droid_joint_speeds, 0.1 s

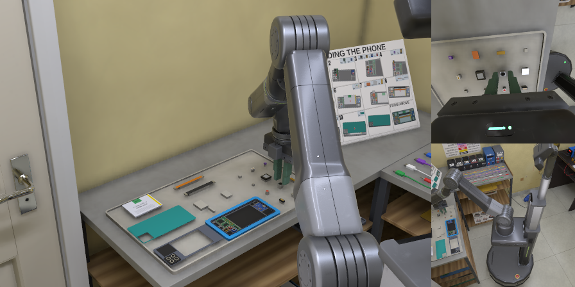R joints 10 56 70 0 54 -121, 631 -167 39, 0 0 -100, -93 -37 0, 21. Torso joints 503. Base. Camera -556 429 866, 83 -28 -48, -32 -95 1

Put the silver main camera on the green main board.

[-0.03, 0.07, -0.01, 0.00, -0.06, 0.03, 0.81, 0.000, 0.000, 0.000, 0.00]
